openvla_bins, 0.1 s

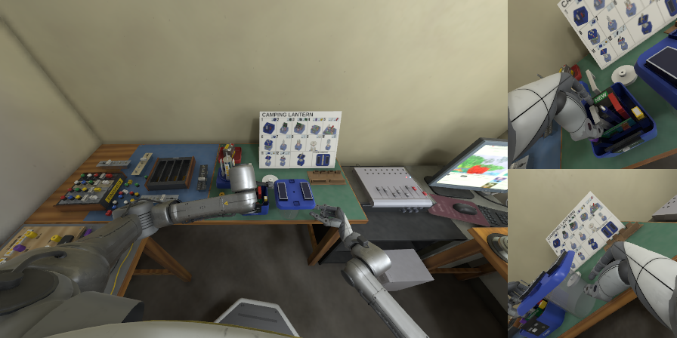R 245 170 685, -87 -18 47, 47 -64 62, 4, tips 16 36 134, 17 65 136, 7 47 80, -11 44 72. L -24 90 728, 0 70 72, 6 72 -69, 32, tips 13 -17 134, 16 -83 135, 7 -48 72, -11 -46 64. Base. Head 8 46. Camera 683, 0 -69 -72

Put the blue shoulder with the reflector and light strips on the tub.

128 128 128 128 128 128 9 128 128 128 128 128 128 128 128 128 128 128 128 128 126 126 128 128 128 76 128 128 128 128 128 128 128 128 130 128 128 129 128 128 128 128 128
